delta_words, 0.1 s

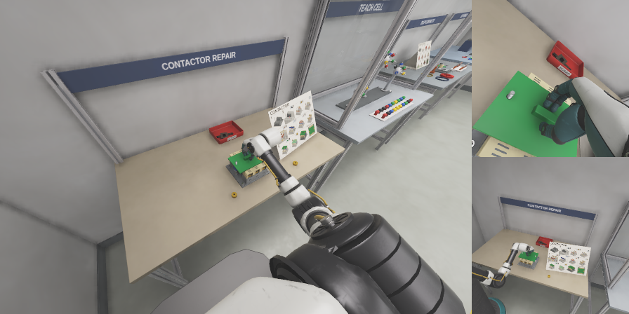R 64 592 579, -2 100 3, -52 -4 85, 25, tips 15 26 124, 24 67 126, 6 66 126, -10 41 60, -22 39 55. Base. Head -32 46. Camera 709, 0 72 69, 100 0 0

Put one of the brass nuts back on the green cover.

R right 0 close 1t500501500i500500500r500499505l500500502 B500500500
